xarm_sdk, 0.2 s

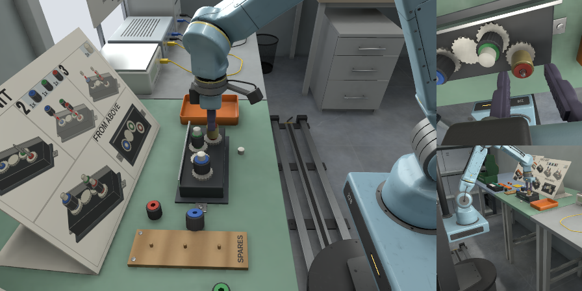R 537 -70 98, 1 0 -100, 0 -100 0, 40. Camera 499 474 491, 3 -77 -64, -100 -3 -1
arm.set_servo_cartesian([536.7, -69.6, 97.8, 179.9, -0.5, 0.0])
arm.set_gripper_position(471)

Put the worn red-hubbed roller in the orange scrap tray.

arm.set_servo_cartesian([536.0, -71.7, 79.9, 179.9, -0.6, 0.0])
arm.set_gripper_position(400)
